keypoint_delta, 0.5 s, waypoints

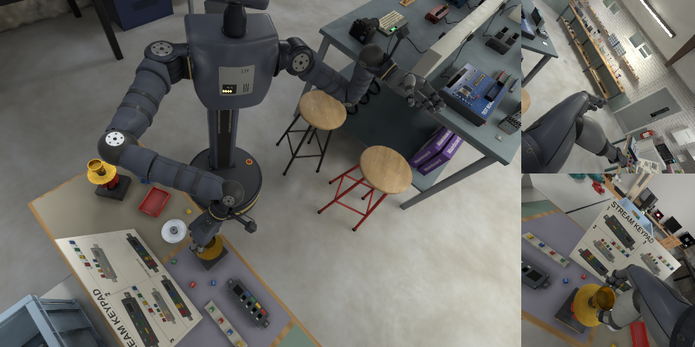R -51 829 186, 0 100 0, -69 1 -73, 37, tips 15 19 124, 24 72 125, 6 71 125, -10 43 56, -22 41 51. L 553 478 521, 17 3 -98, -98 -14 -17, 96, tips 15 12 123, 21 -106 124, 4 -106 125, -13 -107 122, -28 -104 102. Base. Camera 1847, 13 87 47, 99 -14 0

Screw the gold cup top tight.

R502500500517501481480500518t500497500i500503500m500502500r500499500l500500500 L501500499499501500499501500 B500500500
